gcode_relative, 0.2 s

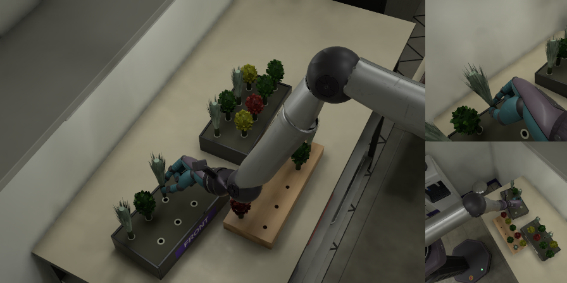R 761 42 121, 68 44 -59, 53 -85 -2, 1, tips 15 34 124, 16 58 126, 6 44 66, -10 40 58, -21 39 53. Base. Camera 282 682 1257, 29 -55 -78, -91 -40 -6

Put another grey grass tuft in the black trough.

G91 G1 X-0.2 Y0.5 Z-8.9 A0.0 B0.0 C0.0 S0.0
